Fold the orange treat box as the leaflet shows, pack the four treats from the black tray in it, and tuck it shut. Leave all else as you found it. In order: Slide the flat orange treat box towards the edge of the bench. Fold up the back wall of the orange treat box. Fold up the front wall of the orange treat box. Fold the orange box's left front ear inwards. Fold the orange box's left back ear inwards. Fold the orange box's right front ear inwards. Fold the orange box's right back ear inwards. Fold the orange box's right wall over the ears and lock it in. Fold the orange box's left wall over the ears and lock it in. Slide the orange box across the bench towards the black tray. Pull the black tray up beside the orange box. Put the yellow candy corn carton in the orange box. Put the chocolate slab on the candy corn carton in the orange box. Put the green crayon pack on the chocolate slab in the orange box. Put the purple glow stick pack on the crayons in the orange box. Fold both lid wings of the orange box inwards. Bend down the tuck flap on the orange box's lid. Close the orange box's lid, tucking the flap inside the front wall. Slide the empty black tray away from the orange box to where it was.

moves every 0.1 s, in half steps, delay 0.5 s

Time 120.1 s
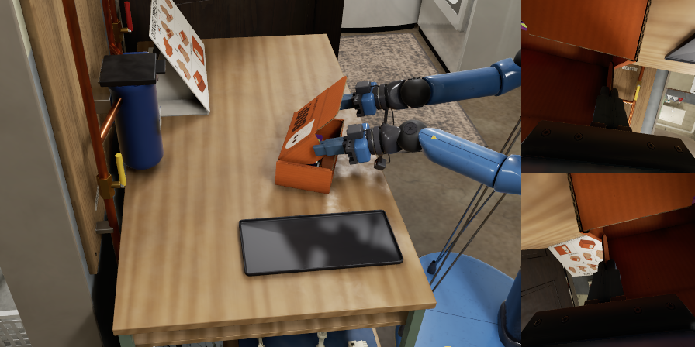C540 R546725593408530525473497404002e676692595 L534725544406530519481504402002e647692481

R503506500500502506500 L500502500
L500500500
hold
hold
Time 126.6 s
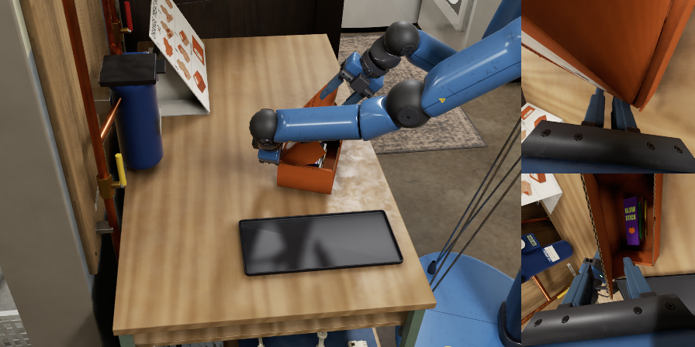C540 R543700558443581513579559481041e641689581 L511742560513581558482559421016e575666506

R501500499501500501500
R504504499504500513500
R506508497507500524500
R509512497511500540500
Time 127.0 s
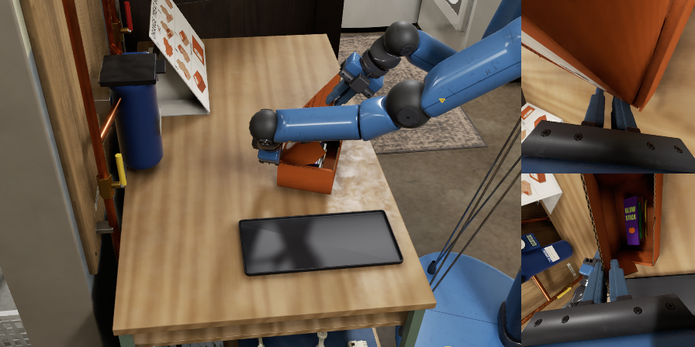C540 R543700558443581513579559481004e641689581 L511742560513581558482559421016e575666506

R509516497515500553500
R507518499515500558500
R506520500515500558500
R503522500516500557500
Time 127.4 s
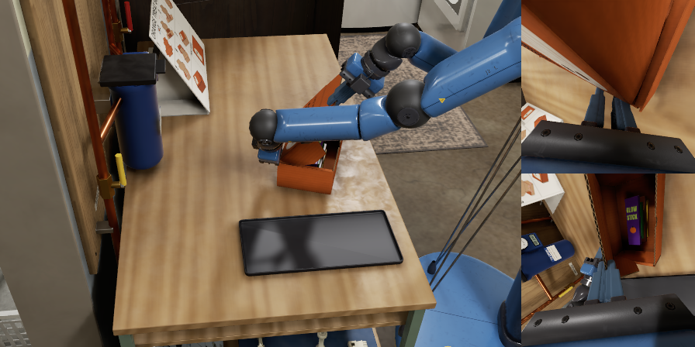C540 R543700558439578514576562482002e643689582 L511742560513581558482559421016e575666506

R501522501515502555500
R499524501513502554500
R499524501515500553500
R496522501513502551500
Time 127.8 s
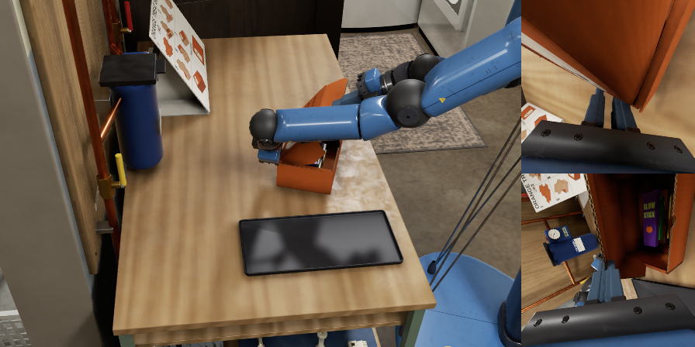C540 R545703557416550520549586488002e659693589 L511742560513581558481559422016e575665506

R491520503512502550500
R491518503511502545500
R492516500509502538500 L501500499
R490514501507502533500
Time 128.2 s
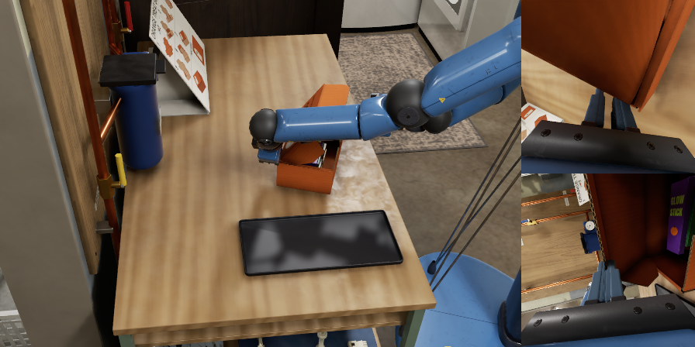C540 R546708557403508523508600498002e665693593 L511742560513581558481559422016e575666506

R493508501505500523500
R496504501504500513500
R497502500501500507500
hold
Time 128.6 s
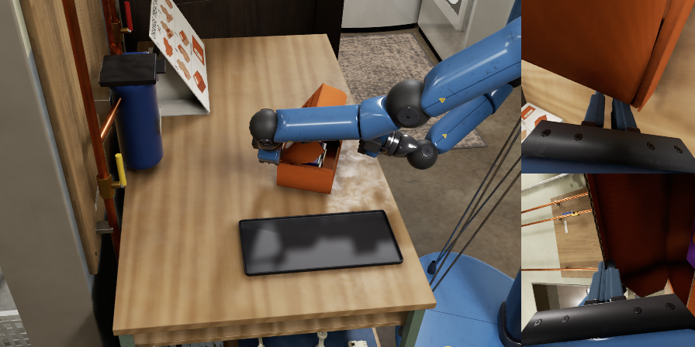C540 R545712557407469521470595507002e656692586 L511742560513581558481559422016e575666506

hold
R500498500500500500540
R500498500500500500540
R500498500500500500540
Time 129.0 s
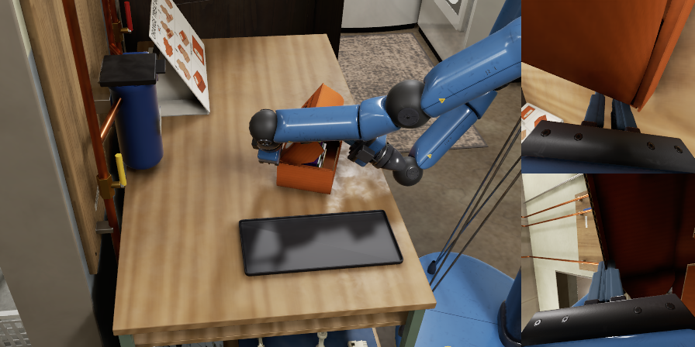C540 R544715557415451519452587512002e643689578 L511742560513581558482559421016e575666506

R500498500500500500540
R500500500500500500540
R500502500500500500540
hold
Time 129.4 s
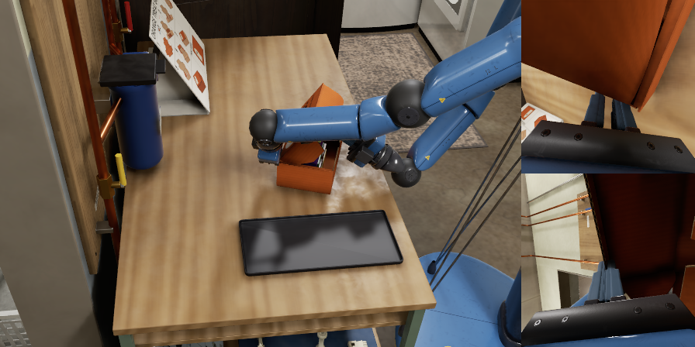C540 R544715557416450519451587512002e642688577 L511742560513581558482559421016e575666506

hold
hold
hold
hold
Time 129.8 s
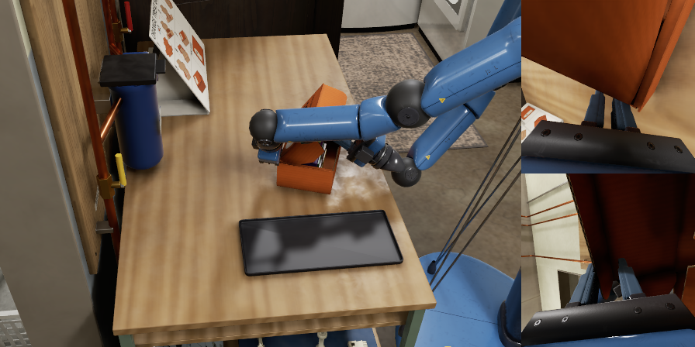C540 R544714557416450519451587512040e642688577 L511742560513581558482559421016e575666506

R503496500499502493500
R508492500495502480500
R514488497492500472500
R521486496492500466500 L501498499
R523484495491500462500
